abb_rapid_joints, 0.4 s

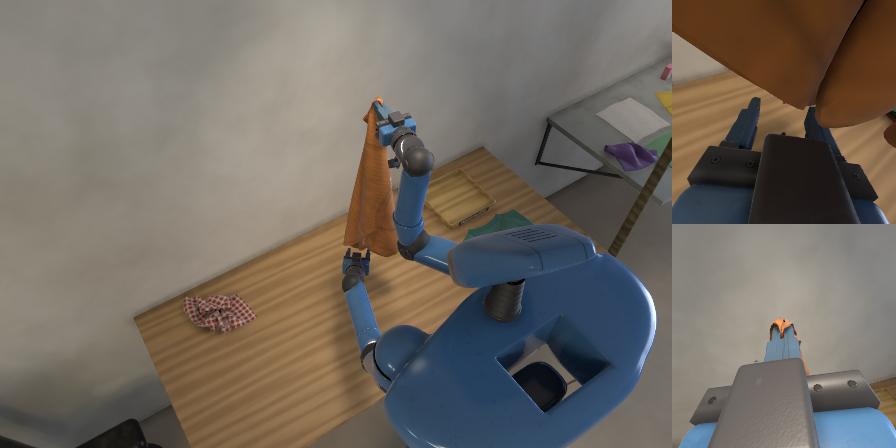R joints -23 74 110 -33 -92 -2, 644 -108 1760, 98 -17 3, -17 -99 0, 3. L joints -20 27 58 39 -28 -44, 719 -87 1038, 70 -57 -43, -63 -78 0, 61. Torso joints 837. Base. Camera -347 618 2741, 56 -32 -77, -53 -85 -3
T_ROB_R: MoveAbsJ [-23.1,73.8,110.2,-32.9,-91.6,-2.1], vmax, fine, tool0;
T_ROB_R: g_MoveTo 2.7;
T_ROB_L: MoveAbsJ [-20.0,27.2,58.4,39.2,-27.7,-44.1], vmax, fine, tool0;
T_ROB_L: g_MoveTo 60.5;
Set_torso [836.8];
Set_base [0.0,0.0,0.0];

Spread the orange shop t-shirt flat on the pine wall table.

T_ROB_R: MoveAbsJ [-23.2,73.7,110.2,-33.1,-91.5,-2.1], vmax, fine, tool0;
T_ROB_R: g_MoveTo 0.4;
T_ROB_L: MoveAbsJ [-22.1,37.0,42.5,39.1,-22.8,-44.2], vmax, fine, tool0;
Set_base [-0.1,-0.2,0.0];
